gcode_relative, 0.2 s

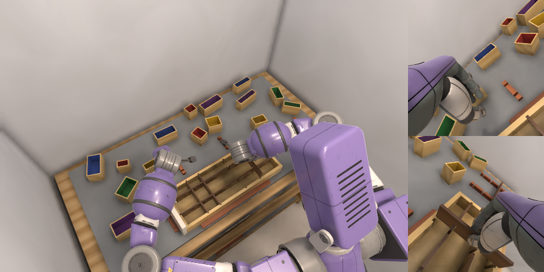R 509 -32 112, 4 0 -100, 31 -95 1, 1, tips 17 41 123, 21 58 123, 4 55 120, -10 40 67. L 572 298 185, -1 0 -100, -100 0 1, 14, tips 14 -28 124, 21 -56 125, 4 -57 126, -10 -40 66. Base. Camera 41 379 1104, 53 -23 -81, -40 -92 0

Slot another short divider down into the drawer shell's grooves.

T1 G91 G1 X-0.2 Y0.5 Z-1.3 A0.6 B0.3 C0.4 S0.0
T2 G91 G1 X0.0 Y0.0 Z0.0 A0.0 B0.0 C0.0 S14.2
